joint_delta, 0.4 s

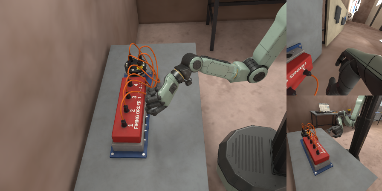R joints -29 17 104 23 -55 -97, 667 381 1104, 90 14 -42, -17 98 -3, 29, tips 22 23 129, 22 90 130, 8 53 90, -13 49 80. Torso joints 741. Camera 407 1102 1969, 23 -64 -73, -97 -24 -9

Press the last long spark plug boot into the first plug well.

done
